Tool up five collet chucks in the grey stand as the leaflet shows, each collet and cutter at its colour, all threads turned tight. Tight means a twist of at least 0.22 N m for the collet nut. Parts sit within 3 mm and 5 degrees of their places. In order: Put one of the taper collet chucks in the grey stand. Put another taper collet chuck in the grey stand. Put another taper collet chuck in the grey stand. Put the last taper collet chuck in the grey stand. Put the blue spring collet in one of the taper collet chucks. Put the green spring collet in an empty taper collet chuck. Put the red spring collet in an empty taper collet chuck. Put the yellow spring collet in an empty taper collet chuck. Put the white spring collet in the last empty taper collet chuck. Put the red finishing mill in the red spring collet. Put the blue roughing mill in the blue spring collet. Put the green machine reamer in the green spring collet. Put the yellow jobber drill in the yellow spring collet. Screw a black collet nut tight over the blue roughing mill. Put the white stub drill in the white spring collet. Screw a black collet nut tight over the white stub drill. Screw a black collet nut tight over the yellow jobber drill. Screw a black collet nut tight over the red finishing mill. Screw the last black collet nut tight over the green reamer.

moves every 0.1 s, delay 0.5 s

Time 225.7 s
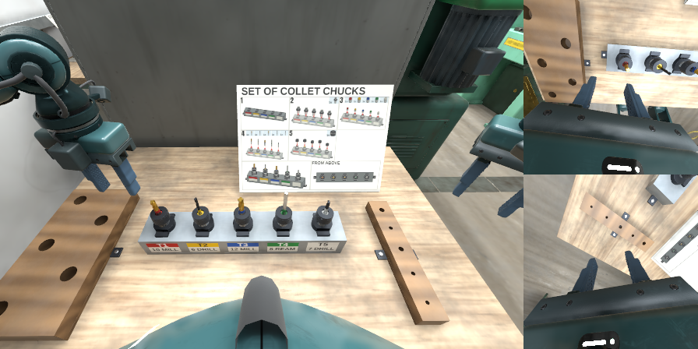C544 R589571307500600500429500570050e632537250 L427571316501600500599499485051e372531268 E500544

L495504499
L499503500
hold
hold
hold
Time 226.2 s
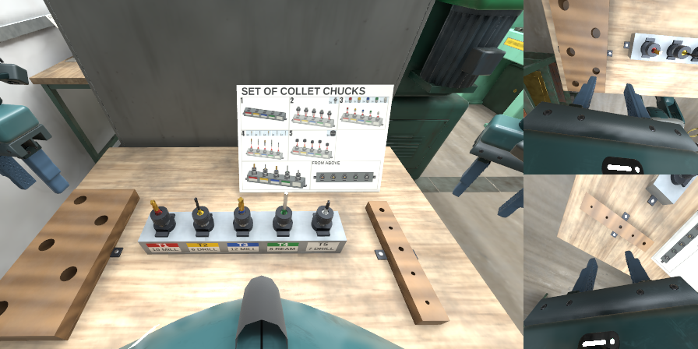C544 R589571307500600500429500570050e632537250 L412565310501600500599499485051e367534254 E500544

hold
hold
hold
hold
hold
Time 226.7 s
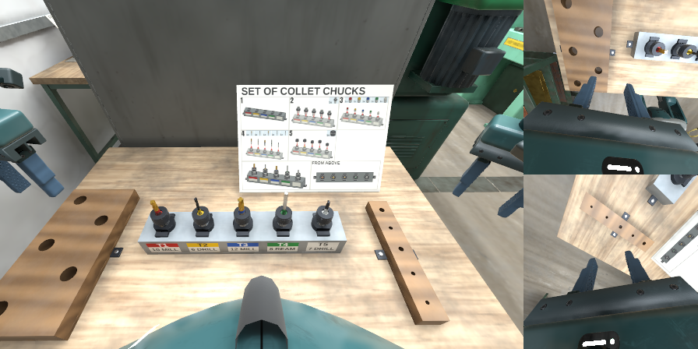C544 R589571307500600500429500570050e632537250 L411566310500600500599500485051e367534254 E500544

hold
hold
hold
hold
hold
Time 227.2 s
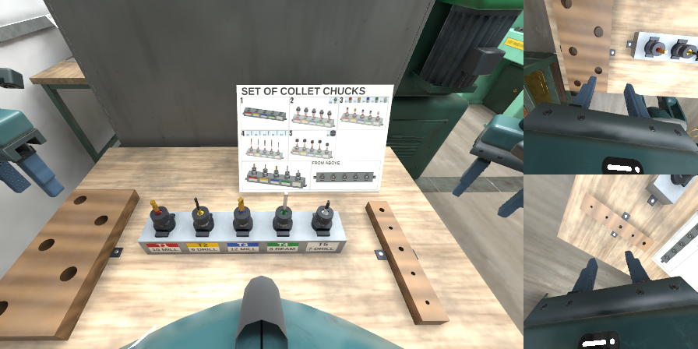C544 R589571307500600500429500570050e632537250 L411566310500600500599500485051e367534254 E500544

done
